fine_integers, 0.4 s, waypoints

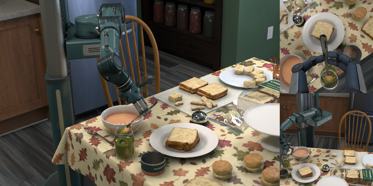R 247 -540 175, 54 8 -84, 1 -100 -9, 5, tips 0 -11 109, 10 8 109, -10 8 109. Camera 89 -2007 918, 8 91 -41, 99 -11 -3
24669,-54009,17473,-29260,197,-8641,453,0,-1073,10880,967,800,10942,-967,839,10938

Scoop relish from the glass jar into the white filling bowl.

24503,-53956,19736,-29306,93,-8340,0,0,-676,10624,967,464,10761,-967,579,10784
